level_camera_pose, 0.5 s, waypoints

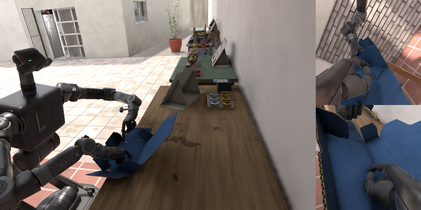R -241 663 776, 11 99 8, 84 -14 53, 0, tips 32 77 95, 29 110 121, 6 40 64, -10 37 58, -22 37 55. L -203 636 993, 21 85 -48, 40 38 83, 0, tips 33 -78 94, 28 -110 122, 5 -40 64, -10 -38 59, -22 -38 54. Base. Camera 664, -3 42 91, 100 8 0
R440666444511599508584486553000t500500500i500500500m500500500r500500500l500500500 L449659498521585452540538583000t500500500i500500500m500500500r500500500l500500500 B500500500

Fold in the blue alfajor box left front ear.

R438670443506600504584493553000i497469505m500500501 L442663492515587453541538583000i501498498l500501500
